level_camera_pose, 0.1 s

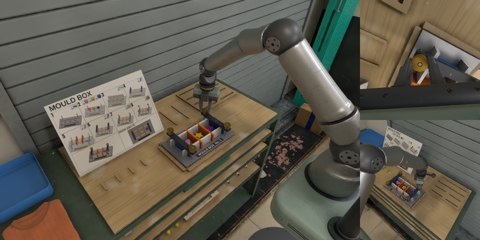R 117 702 910, 0 100 0, 96 0 -29, 27. Camera 807, 0 64 77, 100 0 0
R529676478500600500596500471027

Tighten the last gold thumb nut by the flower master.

R529675478500600500570500429021
